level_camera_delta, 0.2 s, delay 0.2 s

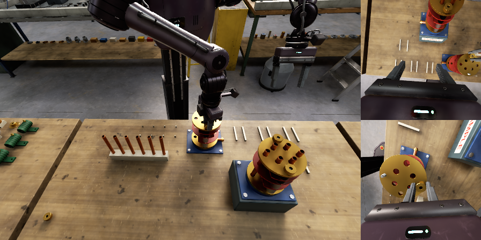R 90 541 456, 0 100 0, 32 0 -95, 27. L 364 388 505, -2 92 -39, -100 0 5, 82. Base. Camera 736, -3 75 67, 100 4 0

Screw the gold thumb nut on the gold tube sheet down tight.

R500501500500607500473 L500500500 B500500500
